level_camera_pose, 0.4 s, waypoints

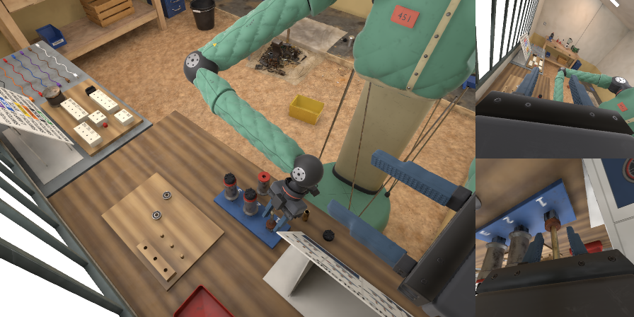R 64 816 387, -42 87 -27, 54 0 -84, 46. L 112 251 153, -65 10 75, 71 -26 65, 60. Base. Camera 888, -4 79 61, 100 5 0
R516704347458587473554500416046 L528563288435510575571474565060 B500500500

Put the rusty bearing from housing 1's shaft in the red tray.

R516708347458587473554500416046
